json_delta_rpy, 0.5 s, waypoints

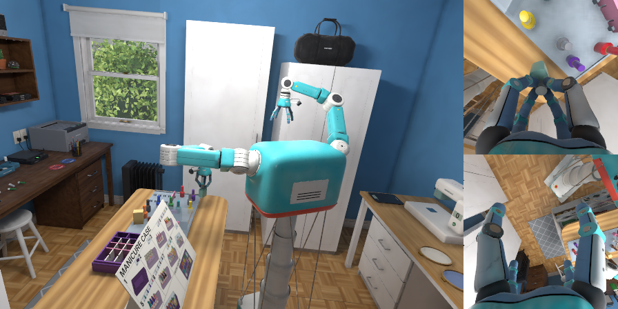R 395 -141 523, 0 0 -100, 0 100 0, 126, tips 0 -73 123, 72 0 123, 0 72 123, -72 0 123. L 357 345 141, 0 1 -100, 45 89 1, 12, tips 0 14 123, 13 0 123, 0 -12 123, -13 0 123. Base. Camera -978 747 824, 87 -37 -33, -36 -93 8

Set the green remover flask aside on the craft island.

{"right": {"position": {"x": -0.1, "y": 0.1, "z": 0.1}}, "left": {"position": {"x": -12.0, "y": -15.5, "z": -57.0}, "rotation": {"roll": -0.1, "pitch": 0.1, "yaw": 0.0}, "grip": 0.00, "thumb": {"thumb_x": 0.0, "thumb_y": -10.5, "thumb_z": -5.2}, "index": {"index_x": -16.2, "index_y": 0.0, "index_z": -8.8}, "middle": {"middle_x": 0.0, "middle_y": 16.9, "middle_z": -9.3}, "ring": {"ring_x": 16.3, "ring_y": 0.0, "ring_z": -8.9}}, "base": {"forward": 0.1, "left": 0.0, "turn_left": 0.0}}
